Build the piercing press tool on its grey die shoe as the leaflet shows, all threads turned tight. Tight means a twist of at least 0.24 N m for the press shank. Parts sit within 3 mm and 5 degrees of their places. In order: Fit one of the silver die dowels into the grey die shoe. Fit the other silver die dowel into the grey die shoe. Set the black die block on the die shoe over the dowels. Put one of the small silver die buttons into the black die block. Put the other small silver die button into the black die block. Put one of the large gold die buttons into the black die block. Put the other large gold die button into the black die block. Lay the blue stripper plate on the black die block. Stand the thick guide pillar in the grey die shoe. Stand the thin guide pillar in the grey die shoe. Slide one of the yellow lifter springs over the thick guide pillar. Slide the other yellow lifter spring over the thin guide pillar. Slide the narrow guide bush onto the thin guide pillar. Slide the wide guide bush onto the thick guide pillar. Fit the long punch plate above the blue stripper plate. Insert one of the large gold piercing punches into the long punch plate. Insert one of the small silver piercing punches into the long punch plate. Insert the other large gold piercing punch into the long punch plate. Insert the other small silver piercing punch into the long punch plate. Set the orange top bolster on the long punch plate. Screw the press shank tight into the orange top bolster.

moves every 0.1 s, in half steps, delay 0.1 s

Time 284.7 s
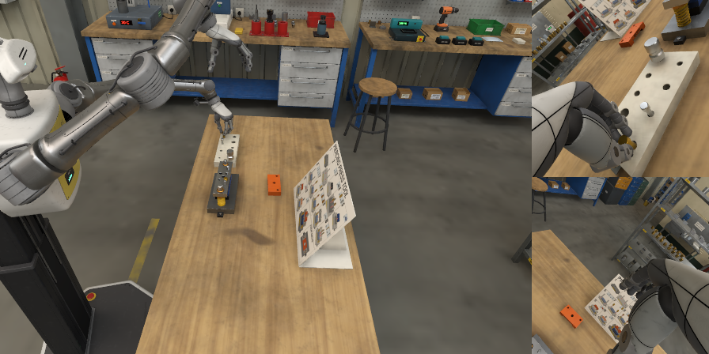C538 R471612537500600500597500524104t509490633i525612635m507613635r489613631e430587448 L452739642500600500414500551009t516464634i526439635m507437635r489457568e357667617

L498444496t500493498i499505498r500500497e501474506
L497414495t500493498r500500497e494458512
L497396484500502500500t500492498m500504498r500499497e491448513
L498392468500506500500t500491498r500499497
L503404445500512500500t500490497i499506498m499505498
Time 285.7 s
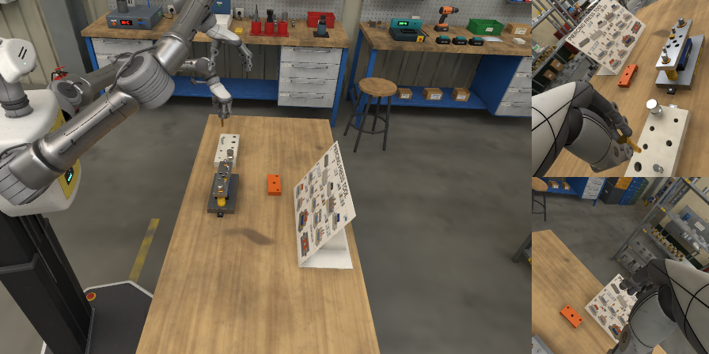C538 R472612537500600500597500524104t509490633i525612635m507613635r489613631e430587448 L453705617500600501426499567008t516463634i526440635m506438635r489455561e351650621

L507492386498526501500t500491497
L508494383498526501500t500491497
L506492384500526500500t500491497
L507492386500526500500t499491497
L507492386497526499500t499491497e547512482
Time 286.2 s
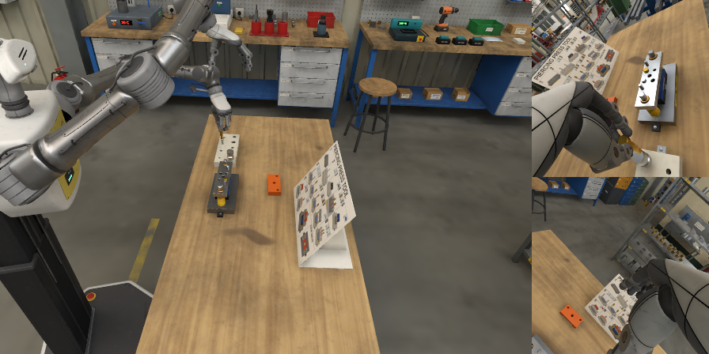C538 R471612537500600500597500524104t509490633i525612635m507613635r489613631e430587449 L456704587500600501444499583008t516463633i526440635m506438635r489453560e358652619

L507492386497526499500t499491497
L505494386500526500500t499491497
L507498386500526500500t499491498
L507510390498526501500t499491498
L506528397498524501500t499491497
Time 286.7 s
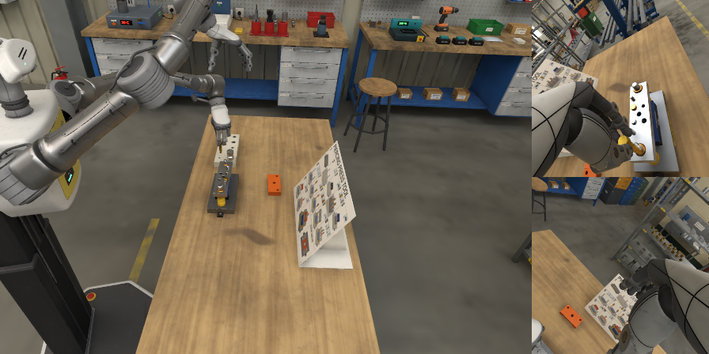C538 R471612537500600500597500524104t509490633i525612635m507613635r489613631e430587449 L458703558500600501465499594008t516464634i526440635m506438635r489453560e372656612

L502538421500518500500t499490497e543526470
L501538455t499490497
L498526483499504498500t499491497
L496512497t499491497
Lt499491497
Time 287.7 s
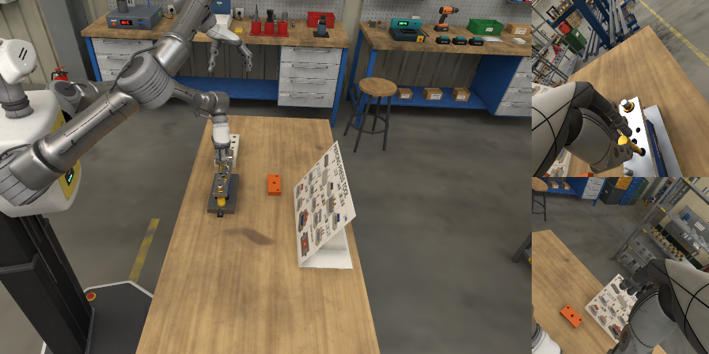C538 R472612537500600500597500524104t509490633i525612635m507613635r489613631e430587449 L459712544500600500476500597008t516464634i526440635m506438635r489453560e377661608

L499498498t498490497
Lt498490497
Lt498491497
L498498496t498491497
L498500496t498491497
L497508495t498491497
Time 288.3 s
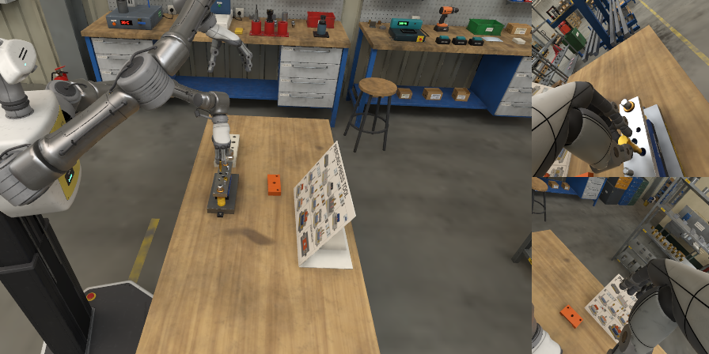C538 R471612537500600500597500524104t509490633i525612635m507613635r489613631e430587449 L459712544500600500476500597008t516464634i526440635m506438635r489453560e378661608

L497516495t498491497
L496522495t498491497
L496526497t498491497
L498534496t497491498
L498538496t497491498
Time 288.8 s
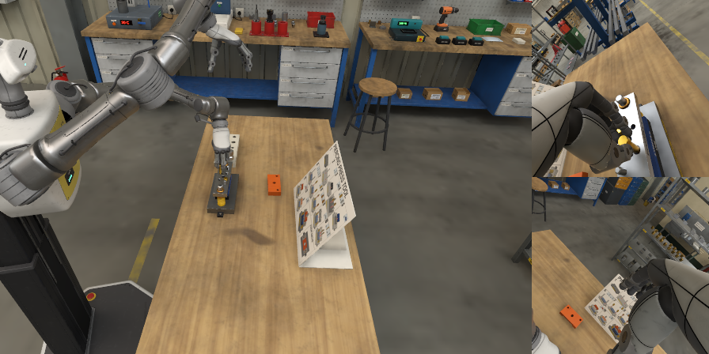C538 R471612537500600500597500524104t509490633i525612635m507613635r489613631e430587449 L459719544500600500476500597008t516464633i526440635m506438635r489453560e377665607

L498534496t497490497
L499524498t497490497i499504499
L498512496t497490497
Lt497491497i498505498
L496498497t497491497
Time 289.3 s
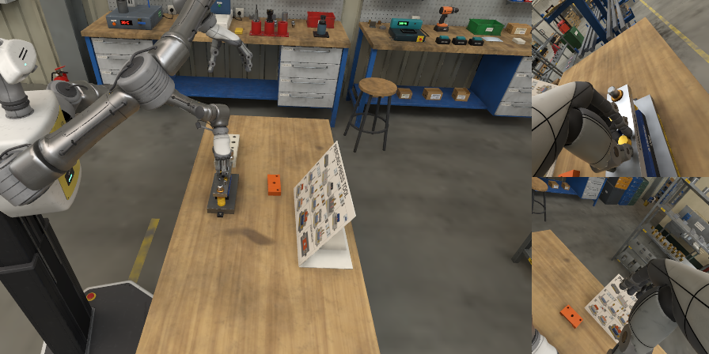C538 R471612537500600500597500524104t509490633i525612635m507613635r489613631e430587449 L459725544500600500476500597008t516464634i526440635m506438635r489453560e377668606

Lt497491497
Lt498493498i499504499m500503499
Lt499498500i500501500m500501500
Lt500501500i501500500m500499500
Li500499500
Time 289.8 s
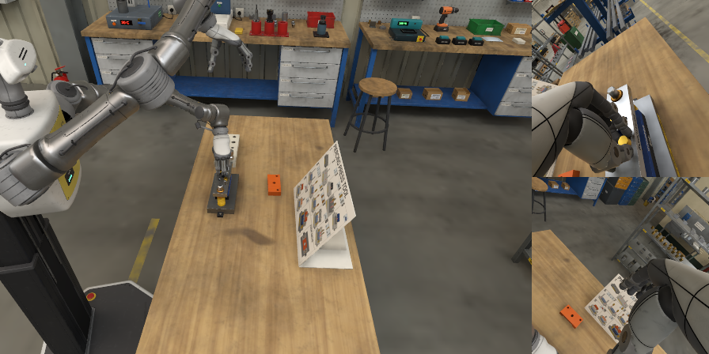C538 R471612537500600500597500524104t509490633i525612635m507613635r489613631e430587449 L459725544500600500476500597010t516465634i526439636m506438635r489453560e377669606

Lt500501500m500499500
Li499499500m500499500
Lt500503500i500497500m500497500
Lt499506500i500491500m500492500r500501503
Lt499506500i500490500m500492500r500503506
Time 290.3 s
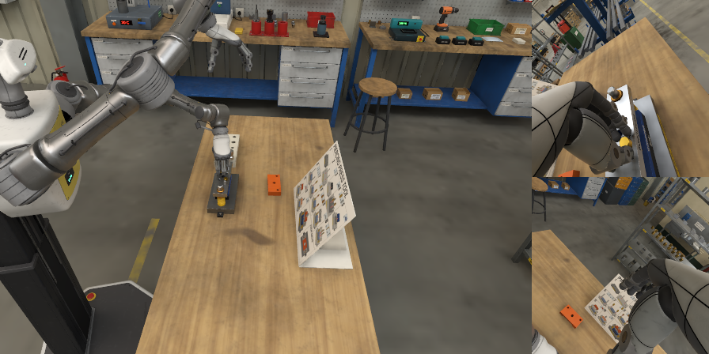C538 R471612537500600500597500524104t509490633i525612635m507613635r489613631e430587449 L459725544500600500476500597018t515468634i526435635m506433635r489453561e377668606

Lt499503500i500493500r500503507
L499496498m501497500r500502507
L499482498
L497464504500498500500r500500503
L495450531500496500500
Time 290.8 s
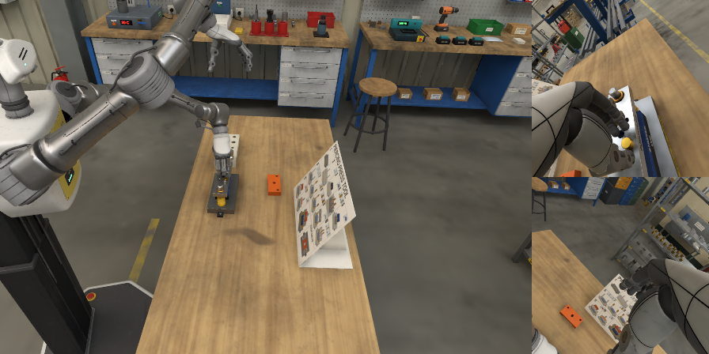C538 R471612537500600500597500524104t509490633i525612635m507613635r489613631e430587449 L459723544500600500476500597028t515472634i526428636m507427635r489457570e377668607

L492448566500494500500r500500501
L489466592500492500500
L488492604500490500500e465480524
L488508608501490502500
L490514609501490502500
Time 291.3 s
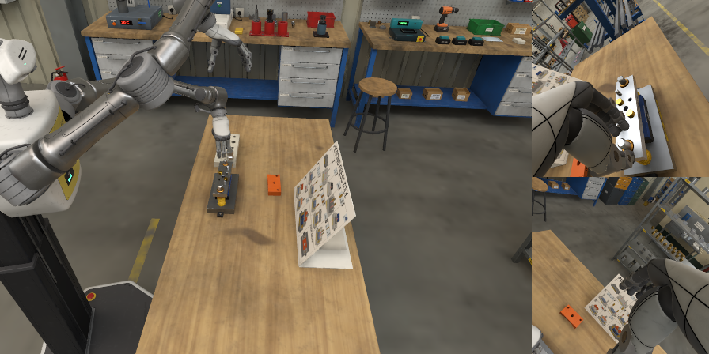C538 R471612538500600500597500524104t509490633i525612635m507613635r489613631e430587449 L456716569500600500468500595028t515471634i526428636m507427635r489457571e367660614

L490518607500490500500
L488518608502490499500
L488516608502490499500
L488518608503490501500e498502501
L490518607501490502500e503500496
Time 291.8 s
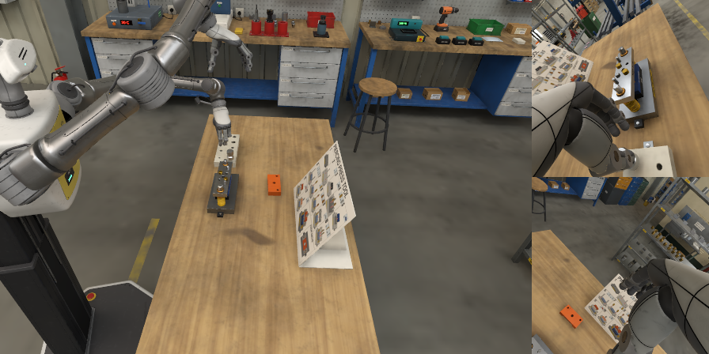C538 R471612537500600500597500524104t509490633i525612635m507613635r489613631e430587448 L454721598500600500460500592028t515471634i526428636m507427635r489457571e360661617

L490520607503490501500e513504494
L490524603502490499500e520508490
L490526594503490501500
L491524569503492501500
L494522538
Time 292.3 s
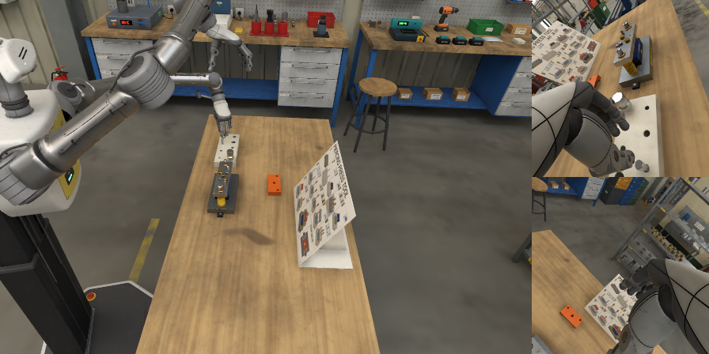C538 R471612537500600500597500524104t509490633i525612635m507613635r489613631e430587448 L452728624500600499452501588028t515471634i526428636m507427635r489457571e364662615

L498512514
hold
L498496496
hold
hold
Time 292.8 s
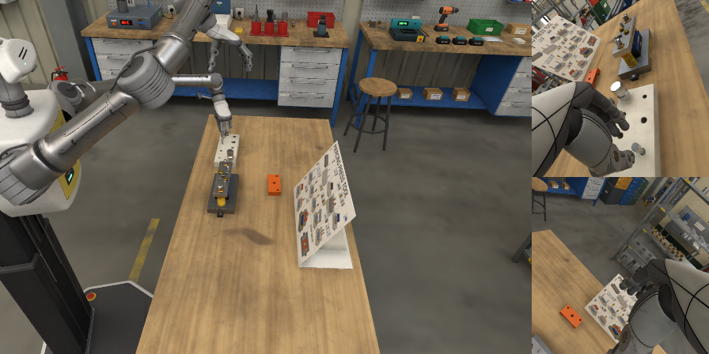C538 R471612537500600500597500524104t509490633i525612635m507613635r489613631e430587448 L452730627500600500452500588028t515471634i526428636m507427635r489457571e365663614

hold
L498506496t500498500i500501500m500501500
L498518496t500494499i500503499m500503499r500500499
L498528496t500499500i500501500m500501500r500500501
L498534496499500498500t500496499i500503499m500502499r500500499
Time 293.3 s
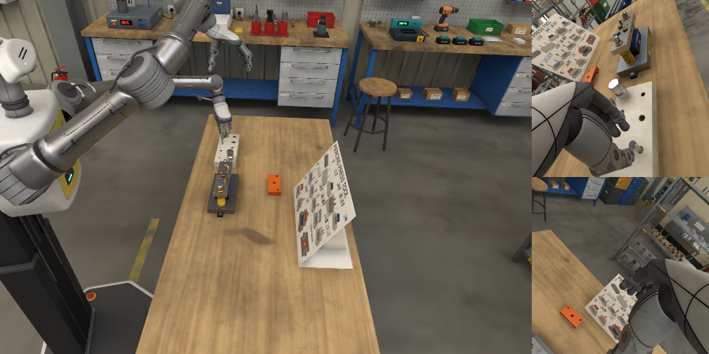C538 R471612537500600500597500524104t509490633i525612635m507613635r489613631e430587448 L452733627500600500452500588023t516468634i526429635m507429635r489457571e366664614

L497530495t500502501i500499501m500500501r500500501
L496520495i500499500
L496508497
hold
hold
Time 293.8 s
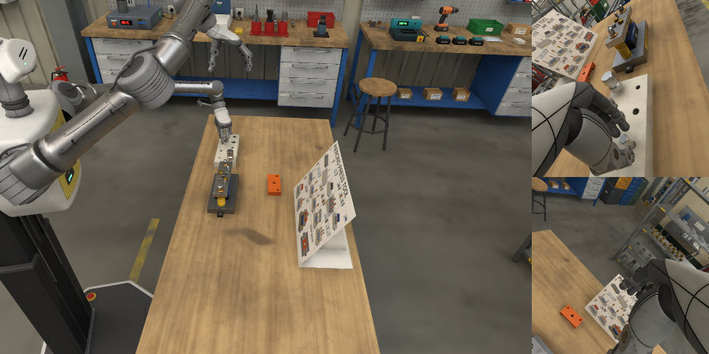C538 R471612537500600500597500524104t509490633i525612635m507613635r489613631e430587448 L452740627500600500452501588025t515470635i526429635m507429636r489457572e367668612

hold
hold
hold
L496496495
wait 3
Lt501495500i500502501m500504500
Lt501494500i500504501m500506500
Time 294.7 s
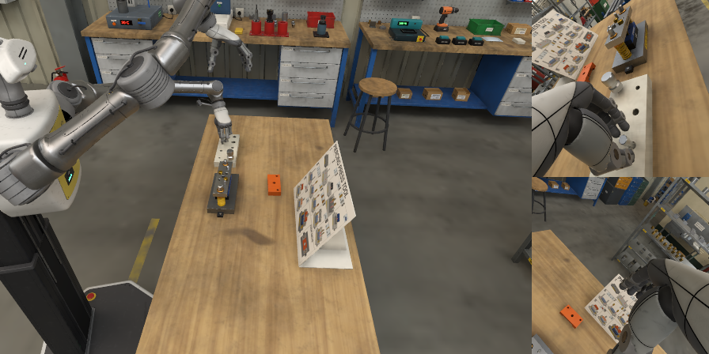C538 R471612537500600500597500524104t509490633i525612635m507613635r489613631e430587448 L452739627500600500452500588025t515470635i526429635m507429636r489457572e367668612

Lt501494500i500505500m500506500
Lt501495500i500507500m500506500
Lt501495500i500507500m500506500
Lt501495500i500506500m500506500
Lt500500499i500508499m500507499
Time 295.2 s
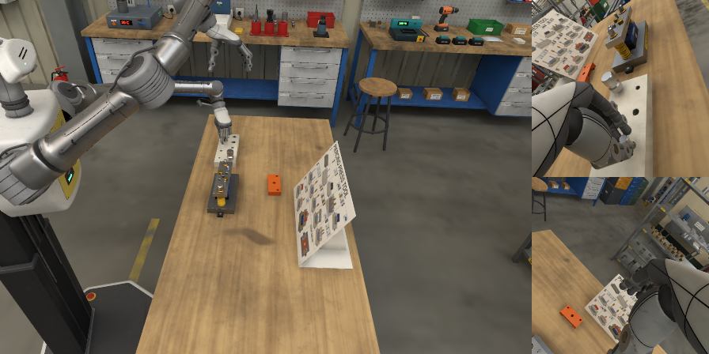C538 R471612537500600500597500524104t509490633i525612635m507613635r489613631e430587448 L452740627500600500452500588008t516462635i526437636m507438636r489457572e367668612

Lt501495498i499503498m500502498r500500499
Lt501489496i499504498m499503497r500500497
Lt502484495
L498488496t501486496i499505498m499504498r500500497
L498474496t501489497i498507498r500500497
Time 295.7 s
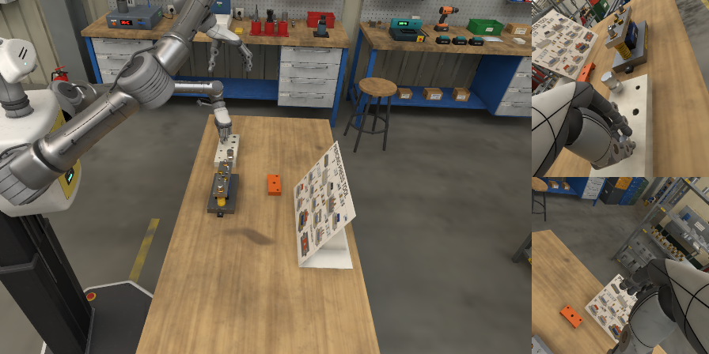C538 R471612537500600500597500524104t509490633i525612635m507613635r489613631e430587448 L452739627500600500452500588004t517459634i527437636m506441635r489457569e367668612

L497450495t500491498i497509497r500500497
L496422495t500491497r500500497
L497402488500502500500t500491497r500499497e494452514
L499396476500504500500t500490496r500499497
L502408454500510500500t500490497r500499497
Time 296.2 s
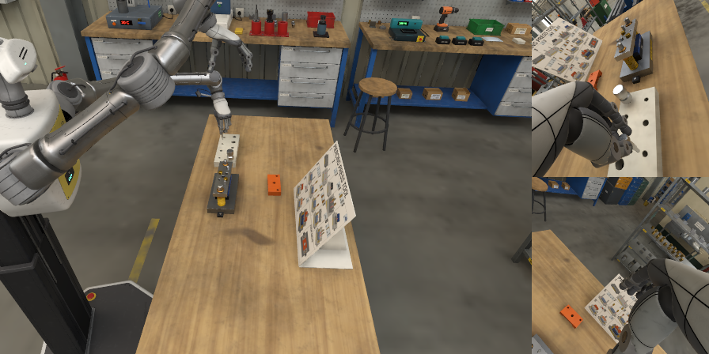C538 R471612537500600500597500524104t509490633i525612635m507613635r489613631e430587448 L452722625501600500453500588004t517459634i526437636m506442634r489456564e362658617

L505424431500516500500t500490497
L506446411498520501500t500490497r500499498
L505466400498524501500t500490497m501502500e517492494
L507482395498526501500t500490497i498510497r500498499
L506494393498526501500t500490496
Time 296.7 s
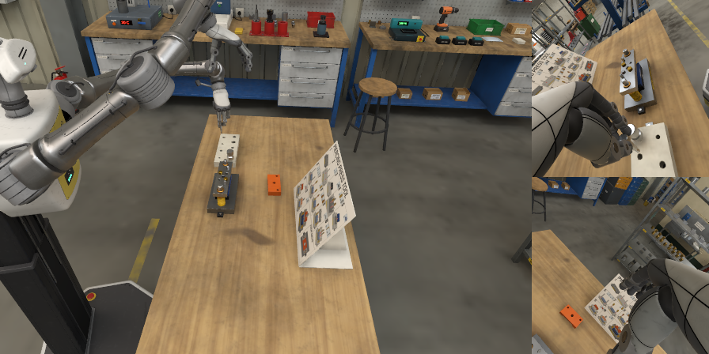C538 R471612537500600500597500524104t509490633i525612635m507613635r489613631e430587448 L453707605501600501468500595004t517459634i526437636m506441635r489455561e363653617

L505500391498526501500t499490497m500502499
L508500392500526500500t499490497i498509497
L508498392500526500500t499490497e542510477
L507498390498524501500t499490496
L506498393498524501500t499490496
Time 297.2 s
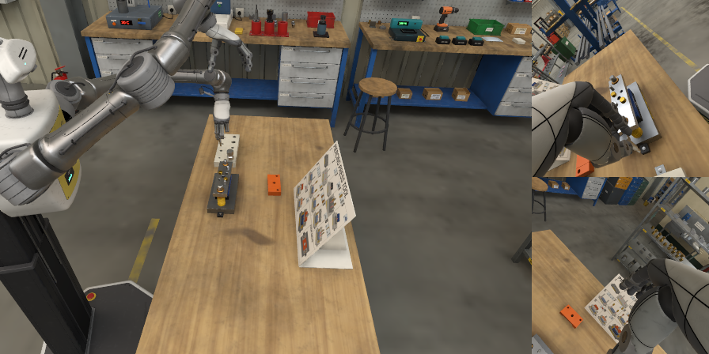C538 R471612537500600500597500524104t509490633i525612635m507613635r489613631e430587449 L455707577500600501492499600004t517460634i526438636m507442635r489453560e372656612

L506500393499526498500t499490496i498509496
L506502393499526498500t499490497m500501499
L506502393500526500500t499490497e560510458
L505504395498524501500t499490497
L507508399498522501500t499490497
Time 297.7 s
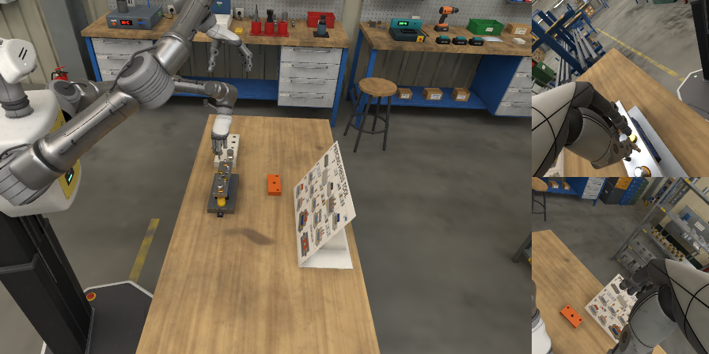C538 R471612537500600500597500524104t509490633i525612635m507613635r489613631e430587449 L457708551500600500513500599004t517460634i526438636m507442635r489453560e382660605

L505514418500518500500t499490497m500501500
L502518448499512498500t499490497
L499514474499506498500t499490497
Lt499490497
L496500497t498490497
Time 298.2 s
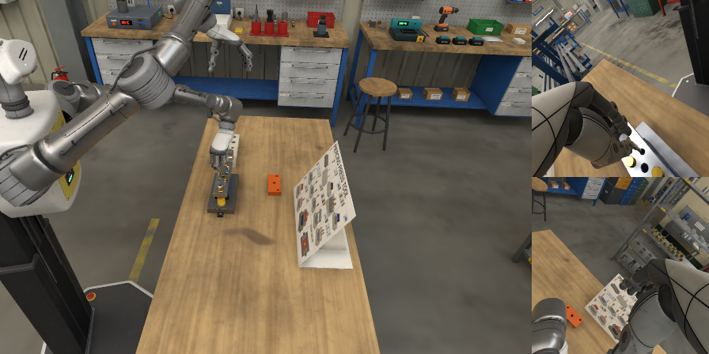C538 R471612537500600500597500524104t509490633i525612635m507613635r489613631e430587449 L459712533500600500527500596004t517459634i526438636m506441635r489453560e392664596

Lt498490497
L498498496t498490497
Lt498490497
Lt498490497
L499498498t498490496
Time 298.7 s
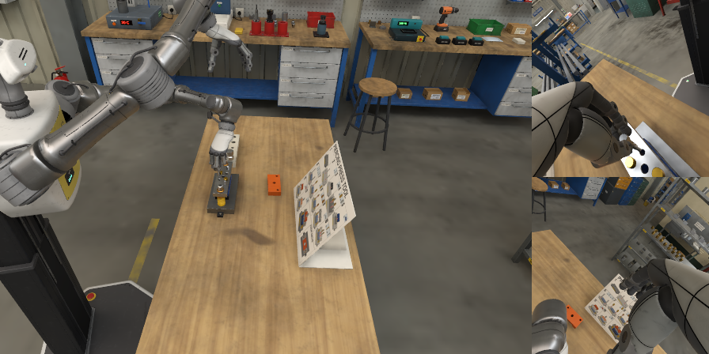C538 R471612537500600500597500524104t509490633i525612635m507613635r489613631e430587449 L459712533500600500527500596004t517460634i526438636m506441635r489453560e392664596

Lt498490496
Lt498490497
L498498496t498490497
Lt498490497
Lt498490497
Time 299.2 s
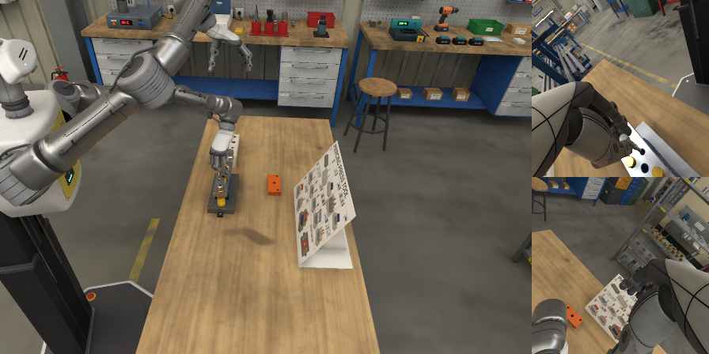C538 R471612537500600500597500524104t509490633i525612635m507613635r489613631e430587449 L459712534500600500527500596004t517459634i526438636m506441635r489453560e392664596

L500502500496500502500t498490497
L501508502493500503500t497490497
L500518500493500503500t497490497
L500526500t497490497
L499536498t497490496
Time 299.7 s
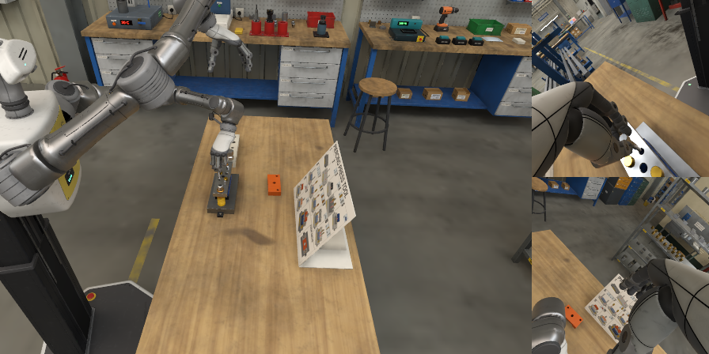C538 R471612537500600500597500524104t509490633i525612635m507613635r489613631e430587449 L459715534498600495527505596004t517460634i526438636m506441635r489453560e391667595

L498542496t497490496
L498540496t497490496
L496530497t497490497
L496516497t497490497
Lt497490497
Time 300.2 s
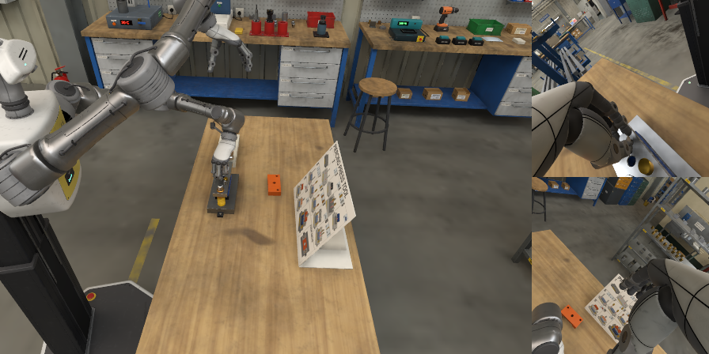C538 R471612537500600500597500524104t509490633i525612635m507613635r489613631e430587449 L459725534498600495527505596004t517460634i526438636m506441635r489453560e391672594

L499498498t497490497
Lt497490497
Lt497492498i499507498
Lt499497499i500502499m500501500
Lt500501500i500499500m500499500
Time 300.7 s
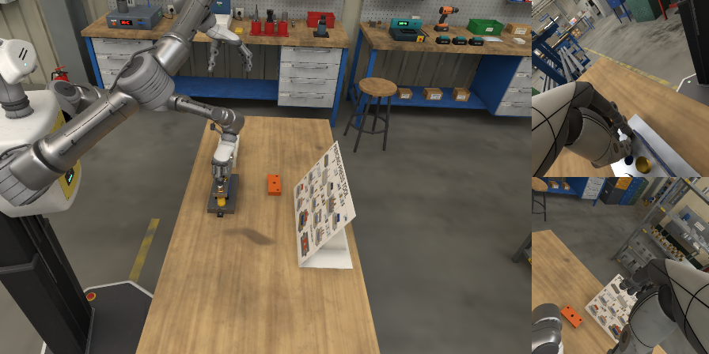C538 R471612537500600500597500524104t509490633i525612635m507613635r489613631e430587449 L459726534498600495527505596004t517460634i526437636m506441635r489453560e391672594

hold
Lt500501500i499499500m500499500
Lt500501500m500498500
Lt500503500i500497500m500496500
Lt499507500i500494500m500491500r500501503
